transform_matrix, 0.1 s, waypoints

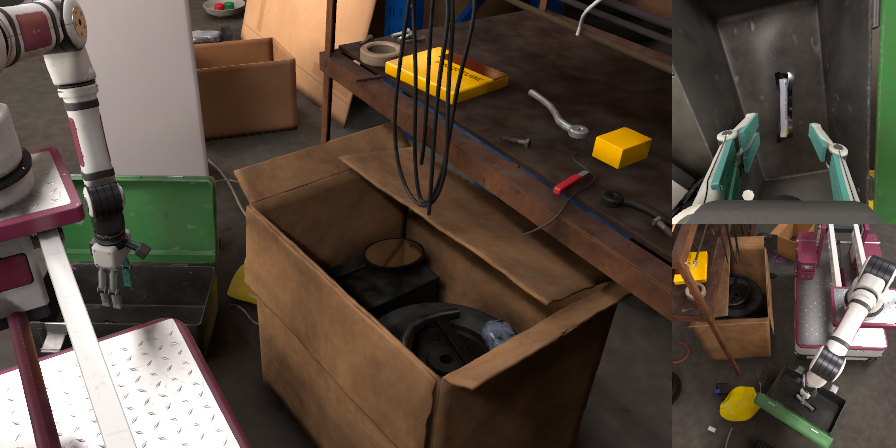R 649 -199 132, 3 3 -100, 75 -66 1, 64. Camera -637 -49 1129, 73 -40 -56, -48 -88 0
matrix: 0.659 0.751 0.034 0.649 0.751 -0.660 0.031 -0.199 0.045 0.005 -0.999 0.132; gripper: 0.064

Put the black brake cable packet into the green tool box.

matrix: 0.663 0.748 0.027 0.649 0.747 -0.664 0.032 -0.199 0.042 -0.001 -0.999 0.208
